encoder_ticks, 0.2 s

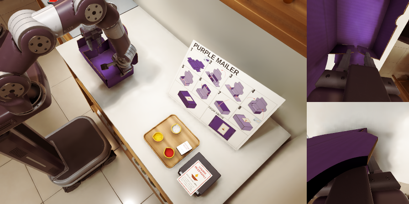R joints 3 53 18 95 62 30 -61, 443 -111 84, -1 44 -90, -1 -90 -44, 50. L joints -11 44 32 85 3 23 -81, 432 107 80, -6 0 -100, -100 0 6, 43. Torso joints 804. Base. Camera 167 -734 917, 30 39 -87, 78 -62 -1
2079,2655,2252,3133,2752,2387,1351,50,1917,2548,2412,3013,2080,2309,1125,43,804,0,0,2048

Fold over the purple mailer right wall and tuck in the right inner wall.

2019,2677,2217,3149,2664,2292,1487,50,1919,2562,2413,3003,2079,2305,1125,44,804,0,0,2048
